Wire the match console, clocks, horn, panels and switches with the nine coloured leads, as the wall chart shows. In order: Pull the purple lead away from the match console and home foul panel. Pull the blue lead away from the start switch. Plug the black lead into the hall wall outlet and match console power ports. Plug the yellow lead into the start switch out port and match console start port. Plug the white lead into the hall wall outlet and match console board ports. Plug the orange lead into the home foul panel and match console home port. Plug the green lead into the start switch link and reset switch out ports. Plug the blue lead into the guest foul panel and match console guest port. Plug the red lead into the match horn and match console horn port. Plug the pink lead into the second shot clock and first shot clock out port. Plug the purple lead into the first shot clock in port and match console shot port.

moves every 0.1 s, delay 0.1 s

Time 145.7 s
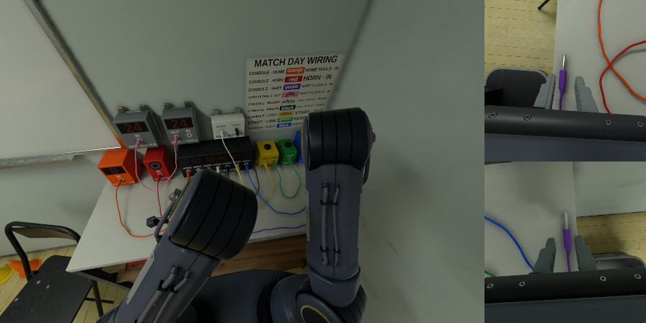C547 R587669332541591506516500401028e537546304 L436669309458591493485500599028e491553276

R500504498500501499494 L500505498500500500494
R499510497 L501511498
R499516498 L502517498
R500520498500501500500 L502520498501499500500
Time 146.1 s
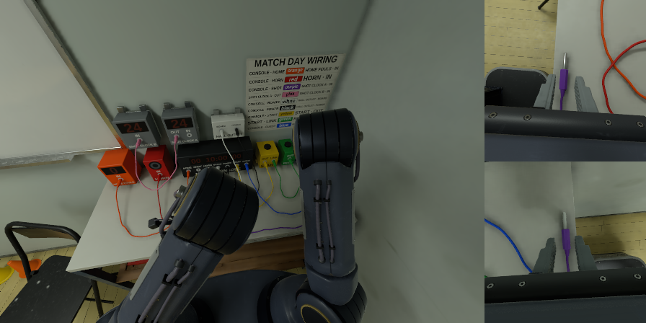C547 R587673331542590506515500401028e535548307 L437673309458591493485501599028e492555278

R500518498 L502519498
R499515498 L501515498
R499510498 L500511499
R500506499 L499507499
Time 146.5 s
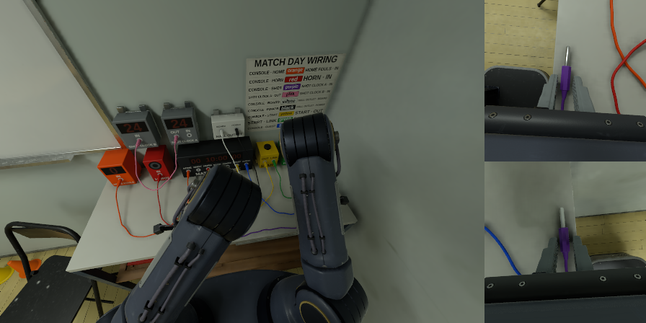C547 R587680331542590505514499401022e532556315 L438680308458590493484500599022e493560284

R500503499
hold
L500500499
hold
R499500499500500500479 L500500500500500499479
hold
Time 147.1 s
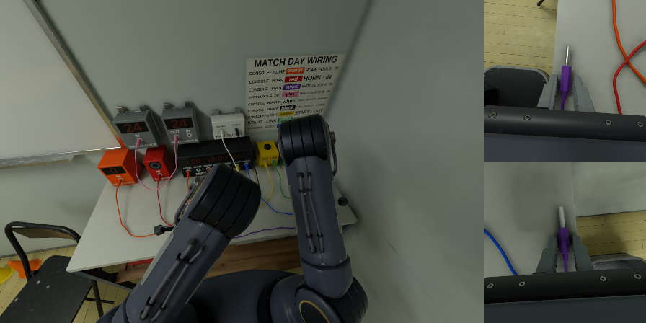C547 R587682331542590506514500401022e531558317 L438682308458591494484500599021e494562286

hold
hold
hold
L499500498
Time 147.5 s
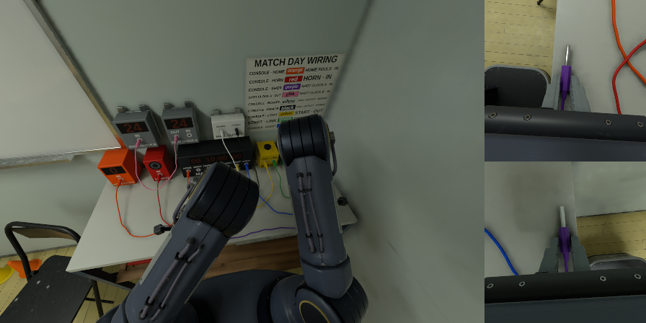C547 R587682331542590506514500401015e531558317 L438682308459591493484500599014e493561286

hold
hold
R498492500501498500500 L500494501500502500500
R496483503502495500500 L501487503500505500500
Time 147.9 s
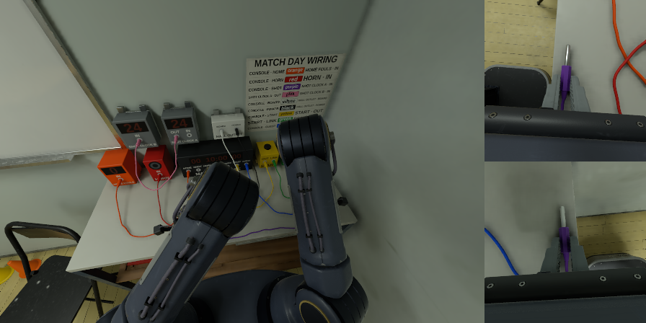C547 R587681331542590506514500401014e531557317 L438681308459591494485500599014e493561286

R495471508503491501500 L502478506500508500500
R492463511504487501500 L501472509500511500500
R484465511505485501500 L499469511501513500500
R475473511505484502500 L496470513501514501500
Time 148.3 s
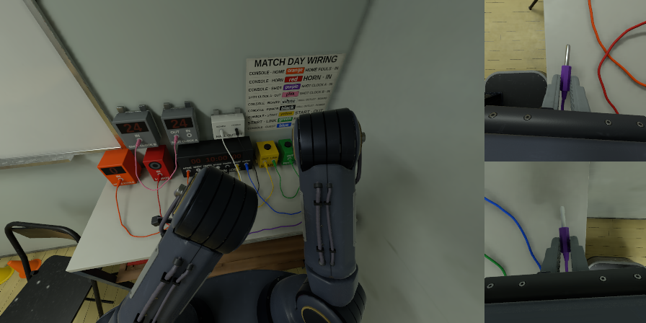C547 R584669335539590517529506405014e534547304 L438671312458591499499500600014e491555279

R462484509505484502500 L496472517500515501500
R451493507506484502500 L499475520500515500500
R445497505505483503500 L500479521500515500500
R444497504505483504500 L501482522500515500500
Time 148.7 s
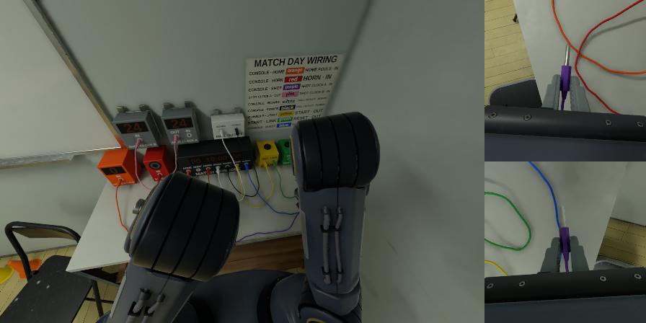C547 R566663340530589533552514415014e529541291 L438660320459591509521500598014e486547270

R443497504505483504500 L503482524500515500500
R444498503504483504500 L503483523500514500500
R443498504504483505500 L503483523500515500500
R444497504504483506500e487501487 L504484523501515500500
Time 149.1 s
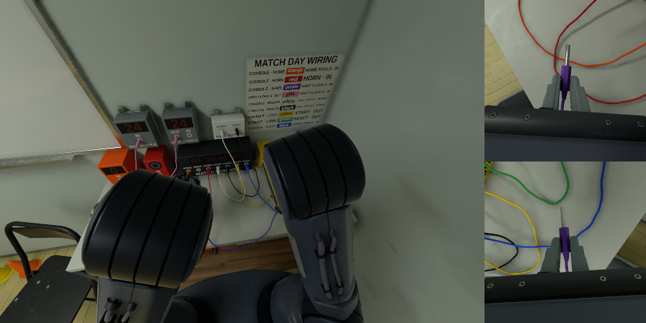C547 R541662342515588545571523433014e520541283 L439652330462591518543500590014e479543268

R444497503504483505500e488501489 L504484523501515500500
R443497503503483505500e491502493 L503483523500515500500
R444497504502484506500 L503483523500514500500
R444497505502484506500 L504483523500515500500
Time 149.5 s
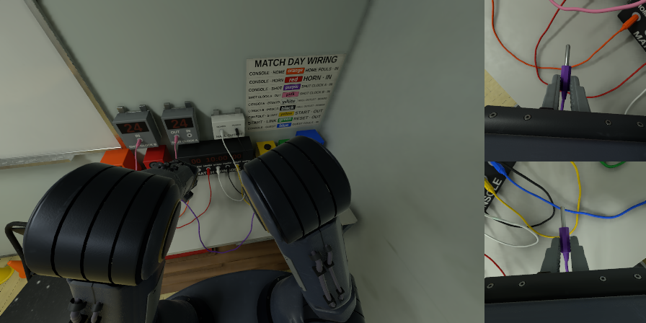C547 R516661344496586551583531454014e514541278 L441645341468591526563500578014e472540268

R447498509502484505500 L504483523501515500500
R447498515502485505500 L504483524501515500500
R451497521502486506500 L504483523500515500500
R451497525501486506500 L504483524500515500500
